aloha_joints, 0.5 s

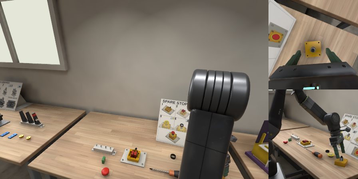R joints 4 28 103 -21 39 -117, 510 -139 70, 19 -23 -95, -79 -62 0, 89. Torso joints 416. Base. Camera -84 40 639, 85 40 -34, 43 -90 0
[0.062, 0.486, 1.797, -0.360, 0.682, -2.039, 0.81, 0.416, 0.000, 0.000, 0.000]

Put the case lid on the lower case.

[0.067, 0.531, 1.813, -0.390, 0.625, -2.007, 0.77, 0.416, 0.000, 0.000, 0.000]
